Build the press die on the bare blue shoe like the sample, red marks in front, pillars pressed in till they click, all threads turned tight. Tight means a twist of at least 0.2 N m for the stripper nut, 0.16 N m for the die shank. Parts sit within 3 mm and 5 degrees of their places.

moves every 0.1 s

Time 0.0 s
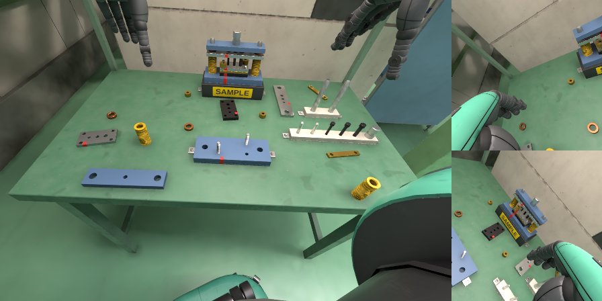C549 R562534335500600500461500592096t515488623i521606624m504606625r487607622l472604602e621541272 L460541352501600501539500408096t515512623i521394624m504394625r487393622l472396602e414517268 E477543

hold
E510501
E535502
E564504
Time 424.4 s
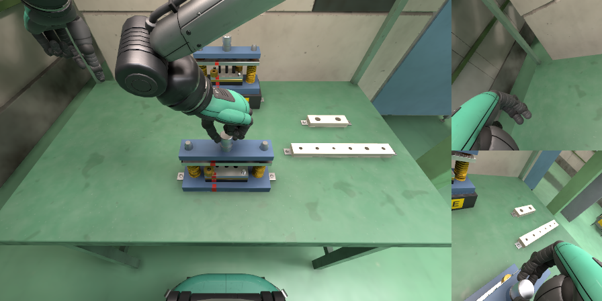C552 R500574317500600505591498542019t515529624i524563625m505565625r490543556l478542551e551490287 L429551347500600500570500429062t515492624i523415625m506414626r490460566l479461560e390501265 E500544

hold
R499498498499498500500t502513496i499493498m500492497
R499498498499493500500t500503499i500498499m500498499
R499498498500483500500t500499500i500501500m500501500
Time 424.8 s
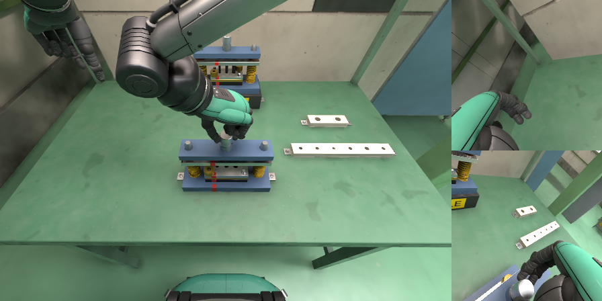C551 R500574317500600504589498546021t515529624i524564625m505566626r490543556l478542551e552490287 L429551347500600500570500429062t515492624i523415625m506414626r490460566l479461560e390501265 E500544

R500498498500465500500t500498500i500501500m500501500
R500498498500450499500t500498500i499501500m500501500e538491492
R501499498500444499500t500497500i500502500m500502500
R502500499500443499500t500496500i500505499m500504499r500499502l500499501e554500489
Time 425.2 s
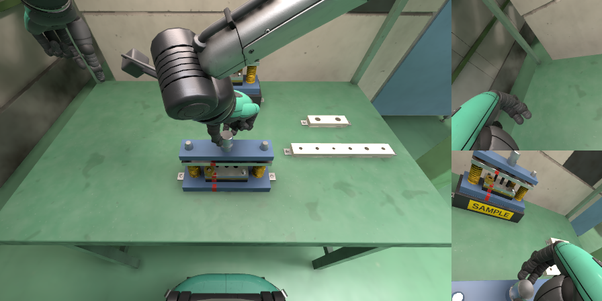C551 R500574317499600504552498585025t515527624i524566626m505568626r490543556l478542551e566487284 L429551347500600500570500429062t515492624i523415625m506414626r490460566l479461560e390501265 E500544

R502500500500443499500m501503499r500496503l501497503
R502500500501444500500i500503500m501501500r500499505l501498505e557514486
R502500500501447500500r500499504
R502500500500451500500r500501505l500500502
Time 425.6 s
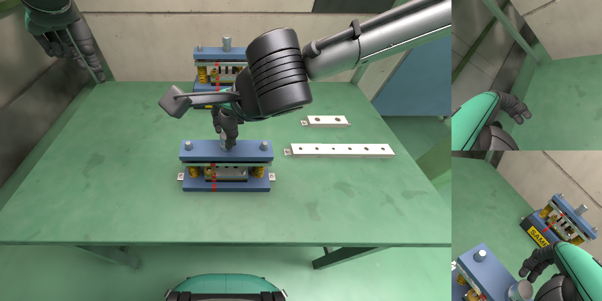C551 R500574317497600502471498596032t515524624i524570625m506571625r490541560l479539555e589492279 L429551347500600500570500429062t515492624i523415625m506414626r490460566l479461560e390501265 E500544

R502500501500457500500l500500502e530516490
R501500502500462500500r500500503
R501500502500465500500r500500502l500500502e517525502
R501500502500465500500e520543509
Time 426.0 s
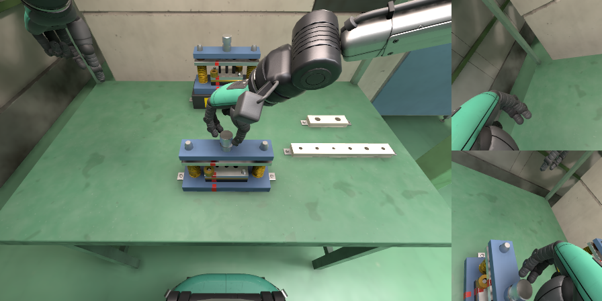C551 R500574317497600500417498556032t515524624i524570625m506571626r490541564l478539557e599500277 L429551347500600500570500429062t515492624i523415625m506414626r490460566l479461560e390501265 E500544

R502501501500464499500r500499501l501500502e514555515
R502501501500462499500r500499501e507558516
R502502501500457499500e494552519
R501501500500450499500
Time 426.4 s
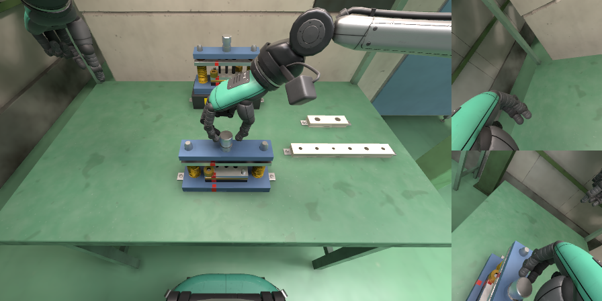C551 R500574317499600498400499502032t515524624i524570625m506571626r490540566l479539559e601523284 L429551347500600500570500429062t515492624i523415625m506414626r490460566l479461560e389501265 E500544

R499501499500444500500
R498500500500442500500
R499501500500442500500e452506525
R499500500501442499500e448496522
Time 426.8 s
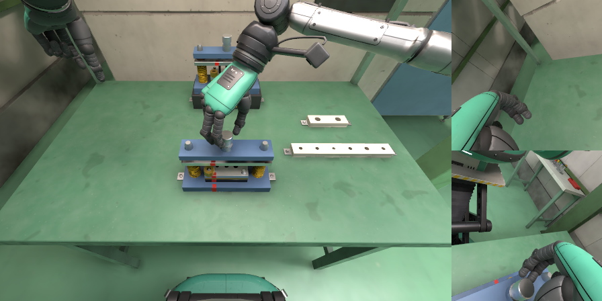C551 R500574317500600497424498435032t515524624i524570625m506571626r490540566l479539559e585530294 L429551347500600500570500429062t515492624i523415625m506414626r490460566l479461560e390501265 E500544

R499500500501442499500e447492517
R499500499501442498500
R499499499502442498500e452481507
R498500499502442499500e457465501
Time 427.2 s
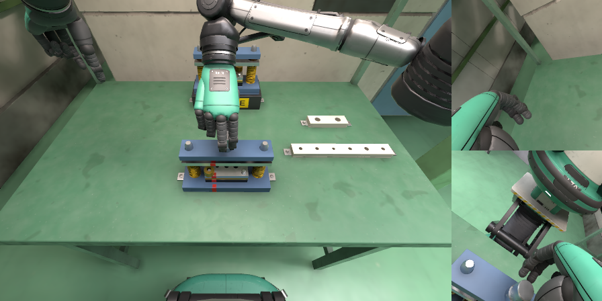C551 R500574317501600499510499401032t515524624i524570625m506571626r490540566l479539559e564527300 L429551347500600500570500429062t515492624i523415625m506414626r490460566l479461560e390501265 E500544

R499499500501455498500e468467497
R501499501501478498500
R501499501501494499500
hold
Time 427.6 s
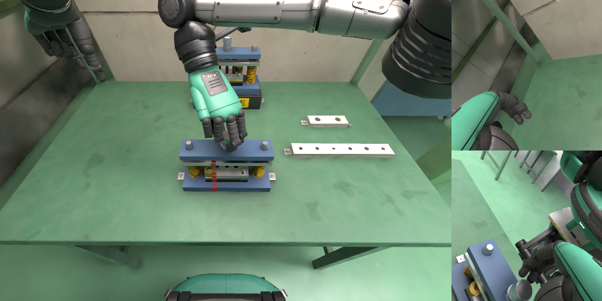C551 R500574317503600500549499413032t515524624i524570625m506571626r490540566l479539559e556518300 L429551347500600500570500429062t515492624i523415625m506414626r490460566l479461560e390501265 E500544

hold
R500500500
Rt500502500i500497500m500496499
Rt500504500i500495500m500494499
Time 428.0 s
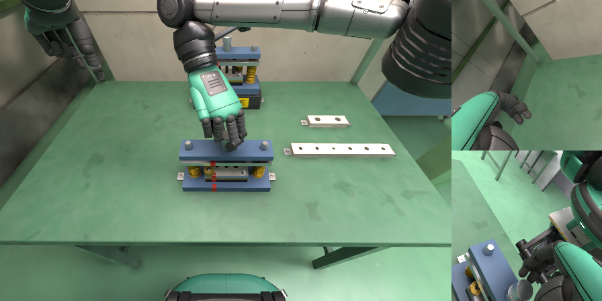C551 R500574317503600500549499413032t515524624i524570625m506570626r490540566l479539559e556518299 L429551347500600500570500429062t515492624i523415625m506414626r490460566l479461560e390501265 E500544

R501500500500502500500i500495500m500495500
R501500500500506500500t500503500i500495500m500496500
R500500500500512500500t500498500i500495500m500496500
R500500500500529500500i500495500m500501500e515502500
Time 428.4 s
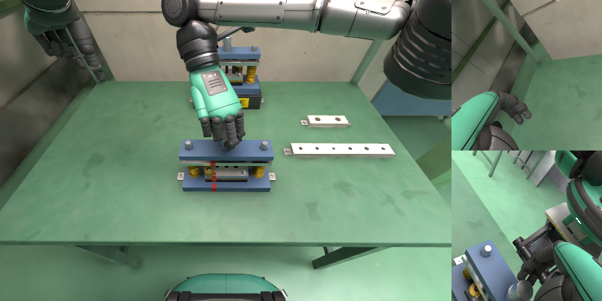C551 R500574317503600500541499409024t515526624i524564626m506565625r490540566l479539559e557519300 L429551347500600500570500429062t515492624i523415625m506414626r490460566l479461560e390501265 E500544

R501500501500546501500t500504499i499498499m500498499
R502500501500555501500t501513498i498495498m500494498r500500498l500500498e541499495
R501499501500558501500t502520495i498492497m500490496r500500497l500500497
R500499501500558501500t502520494i498490496m499488495r500500497e551494485
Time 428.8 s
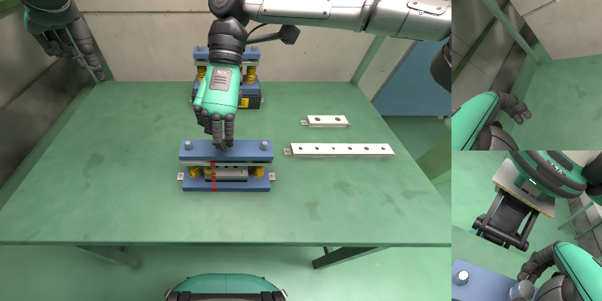C551 R500574317502600499468500405020t515529624i524563625m507566626r490540564l479539558e572519297 L429551347500600500570500429062t515492624i523415625m506414626r490460566l479461560e390501265 E500544

R501499501500558501500t502518494r500500497l501501497
R501499501500558501500r500500497e549488476
R501499501500558501500i498490497r500500497l501501498
R501498501501557501500r500500497l500500498e535475470
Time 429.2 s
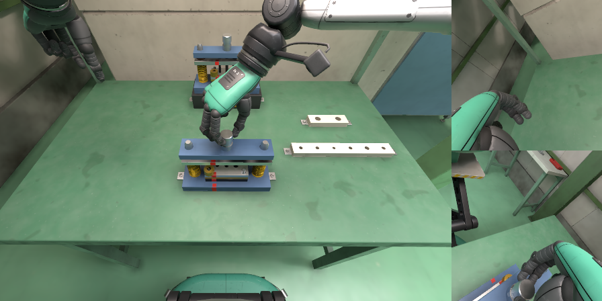C551 R500574317501600497412500452019t515530624i524563625m506565625r490540561l479540555e592514288 L429551347500600500570500429062t515492624i523415625m506414626r490460566l479461560e390501265 E500544

R500498501501555501500e522463470
R500498501501548502500i498489497r500501497l500500498
R500498500501541501500e491449475
R499497500501537501500
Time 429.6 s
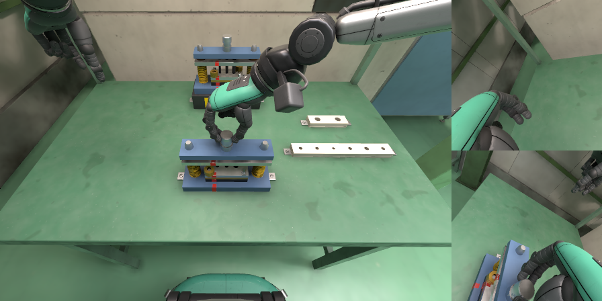C551 R500574317498600498405499532020t516530624i524563625m505565625r491541557l479540552e596497277 L429551347500600500570500429062t515492624i523415625m506414626r490460566l479461560e390501265 E500544

R499497500500531501500t500517495r499501499l500501499e459438473
R499497500500523501500
R499497499500518500500
R500497499500517500500r500502499l500501500e461471479
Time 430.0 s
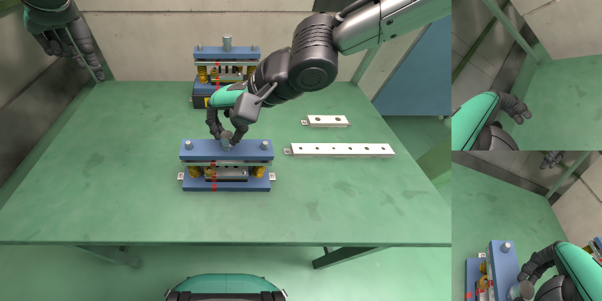C551 R500574317497600499424499564020t514529624i523562625m505565625r490541556l478541551e577474266 L429551347500600500570500429062t515492624i523415625m506414626r490460566l479461560e390501265 E500544

R501498500500517500500e476484486
R501498499500518500500e491494494
R500498499500521500500e505504504
R500498499500534501500e514515518
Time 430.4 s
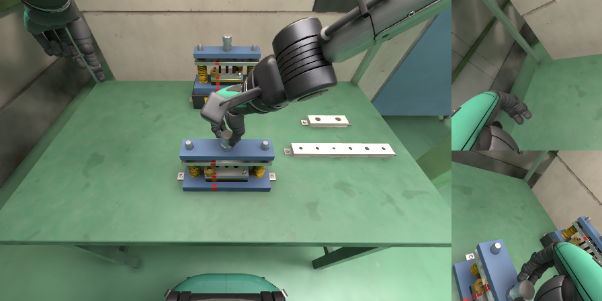C551 R501574317498600500440499580020t514529624i523562625m505565625r490543556l478542551e572471264 L429551347500600500570500429062t515492624i523415625m506414626r490460566l479461560e390501265 E500544

R500498500500546501500e509522529
R500498500500554501500e496527536
R500498499500556501500e475519530
R501498499500551500500e468514524
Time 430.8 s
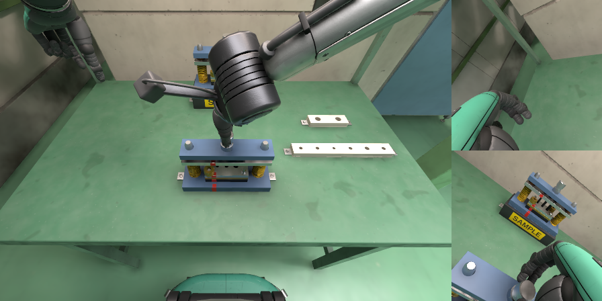C552 R500574317497600502514498599019t511529624i523561625m506566626r490543556l478542551e569480277 L429551347500600500570500429062t515492624i523415625m506414626r490460566l479461560e390501264 E500544

R501498498499543499500t506518494i499493497e475520525
R502499497499531500500e484519519
R503499498499521500500t508518495i499495498m500485494
R504499498500515499500i499494499m499483494
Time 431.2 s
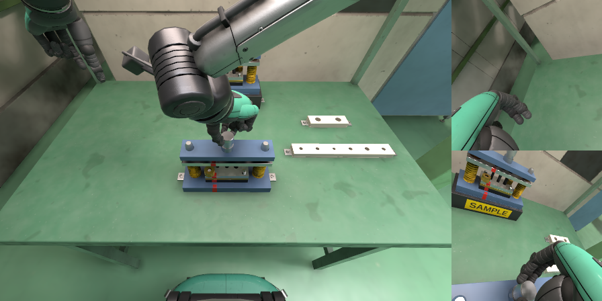C552 R499574317498600503558499581018t511530623i524559624m507567626r490543556l478542551e561487284 L429551347500600500570500429062t515492624i523415625m506414626r490460566l479461560e390501264 E500544

R503500497500514499500
R501499498500496500500t507518494m499483493
Rt507519494i498494498m499481492
hold
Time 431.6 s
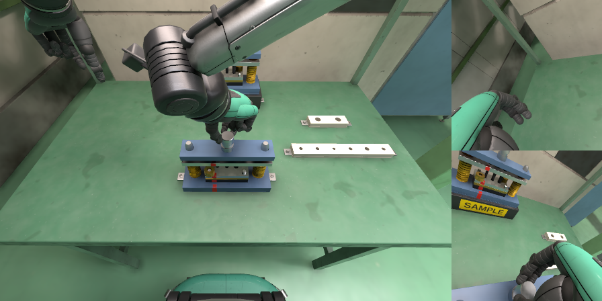C551 R499574317498600504560498580016t517532623i524558625m506567626r490543556l478542551e561487285 L429551347500600500570500429062t515492624i523415625m506414626r490460566l479461560e390501264 E500544

Rt501517495
hold
R501499497499498500500t500510497i499496499m500489496
R502500497500492500500t500501500i500499500m500498500
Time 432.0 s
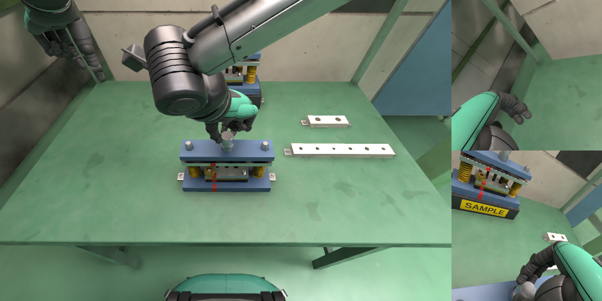C551 R499574317498600503559499581015t517532624i523558625m506567626r490543556l478542551e561487285 L429551347500600500570500429062t515492624i523415625m506414626r490460566l479461560e390501264 E500544

R503500496500487500500t500499500i500501500m500501500
R503500496500483500500t500498500i500501500
R503500496500480500500t499498499i500501499m500501499
R504500497500479499500t499497499i499501499m500501499e520498494
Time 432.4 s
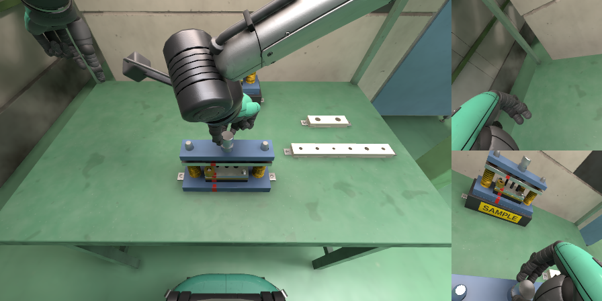C551 R500574317497600503539498592021t518530624i524562626m506569627r490543556l478542551e568487284 L429551347500600500570500429062t515492624i523415625m506414626r490460566l479461560e390501265 E500544

R504501498500479499500t499494500i499507499m500504499r500498502l500499502e520498493
R502500498500479500500t498495501i499508499m501503499r500499504
R502500499500483500500i499507499m501501499r500497504l501498505
R501500500500490500500t498498501i500503500m500498500r500499506l500499504
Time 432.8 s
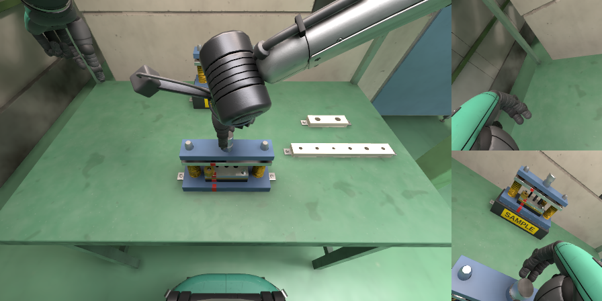C551 R500574316496600502512499599032t516524624i523571625m506572625r490541559l478541554e576488282 L429551347500600500570500429062t515492624i523415625m506414626r490460566l479461560e390501265 E500544

Ri500500501m500498500r500500504l500500503
R500500499r500500504l500500502
hold
R500499500500500499500t500505500i500497500m500495500r500500503l501499503
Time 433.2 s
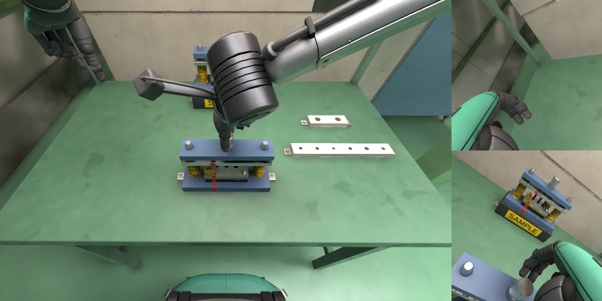C551 R500574316496600502509499600033t515523625i523571625m506570625r490540565l478540557e577488282 L429551347500600500570500429062t515492624i523415625m506414626r490460566l479461560e390501265 E500544

R500500502499500497500t500506500i500495500
R500500502498501496500i500495500m500499500r500500501
R500500501t500505500i500495500m500502500
Rt500500499i500497500
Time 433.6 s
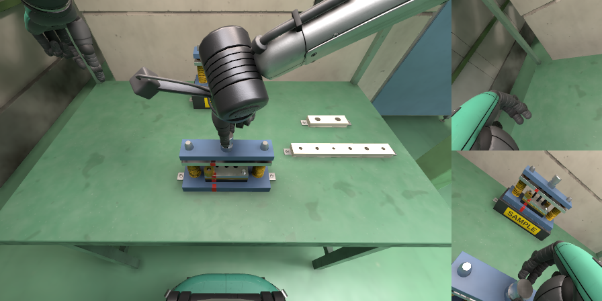C551 R501574317500600500510500600024t515528625i524566626m506569626r490540566l479539560e575488282 L429551347500600500570500429062t515492624i523415625m506414626r490460566l479461560e390501265 E500544

R501500500500501500500t501511497i500495499m500493498r500500499l500500499
Rt502522493i499490497m500487496r500500497l500500497
R500500500500502500500t503531488i498485495m499484494l501500497
R500500500500506500500t503528489i498487495m499487495r500500497 L500500500
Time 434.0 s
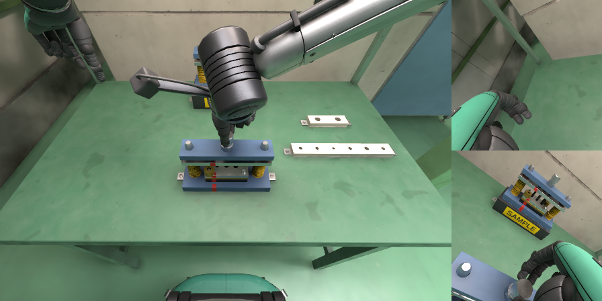C551 R501574317500600500512500599020t515530624i524564625m506565625r490540564l479539557e574488282 L429551347500600500570500429062t515492624i523415625m506414626r490460566l479461560e390501265 E500544

R500500500500512500500t503524491i498489496m499490496r500500497l501501498
R499500500500516500500t503525491i498489496m500489496r500500497l500500498
R500499500500517500500t504528489i497487496m500487495r500500497l500500498e482497502
R500499500500518500500t507531487i497486495m500485494r500500497l500500498
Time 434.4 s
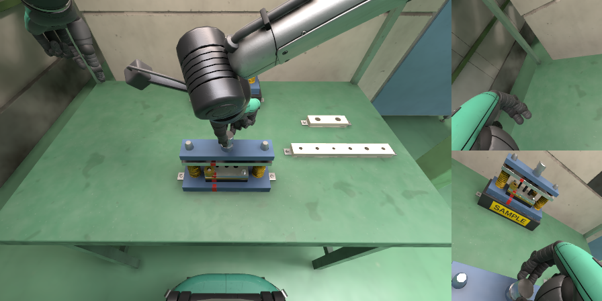C551 R500574317500600500532500595019t512531624i524564625m506566625r490540561l479539555e569487283 L429551347500600500570500429062t515492624i523415625m506414626r490460566l479461560e390501265 E500544

R500500500500518500500t509532486i497485495m499483493l500501498
R501500500500518500500t511532486r500501497l500501498
R501499500499518500500t513532486l500501498
R501499499499518500500e484500502
